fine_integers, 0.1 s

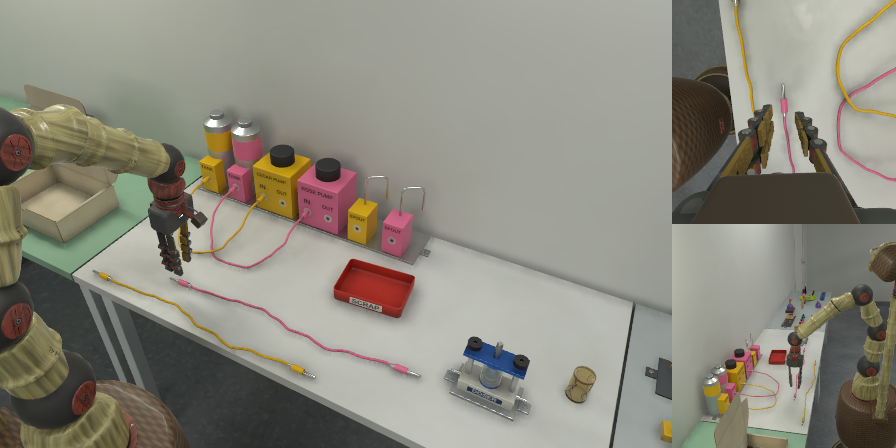R 441 111 89, 0 9 -100, 100 3 1, 32. Base. Camera -202 -669 954, 68 38 -63, 48 -88 0
44075,11094,8949,-21491,-22071,-1007,3250,0,0,0

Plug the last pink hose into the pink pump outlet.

44184,10516,6998,-21499,-22061,-1006,3250,2,-1,0
